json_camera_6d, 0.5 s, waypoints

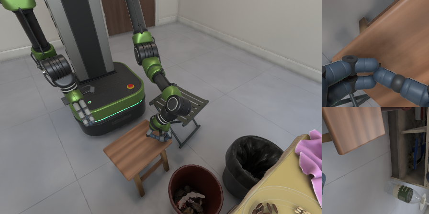R -292 61 659, 48 87 8, 38 -12 -92, 126, tips 0 -75 146, 12 74 147, -12 74 147. L -7 153 763, -2 71 71, -100 0 -2, 0, tips 0 6 129, 12 -6 130, -12 -5 130. Camera 908, 2 -71 -71
{"right": {"position": [-0.292, 0.061, 0.659], "rotation": [0.792, -0.470, 0.389, 0.378, -0.123, -0.918], "gripper": 0.126, "thumb": [0.000, -0.075, 0.146], "index": [0.012, 0.074, 0.147], "middle": [-0.012, 0.074, 0.147]}, "left": {"position": [-0.007, 0.153, 0.763], "rotation": [0.016, 0.708, -0.706, -1.000, -0.001, -0.023], "gripper": 0.000, "thumb": [0.000, 0.006, 0.129], "index": [0.012, -0.006, 0.130], "middle": [-0.012, -0.005, 0.130]}}

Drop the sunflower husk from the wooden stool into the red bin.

{"right": {"position": [-0.292, 0.061, 0.659], "rotation": [0.792, -0.470, 0.389, 0.378, -0.123, -0.918], "gripper": 0.126, "thumb": [0.000, -0.075, 0.146], "index": [0.012, 0.074, 0.147], "middle": [-0.012, 0.074, 0.147]}, "left": {"position": [-0.007, 0.140, 0.750], "rotation": [0.016, 0.709, -0.706, -1.000, -0.001, -0.024], "gripper": 0.000, "thumb": [0.000, 0.004, 0.128], "index": [0.012, -0.003, 0.129], "middle": [-0.012, -0.004, 0.129]}}
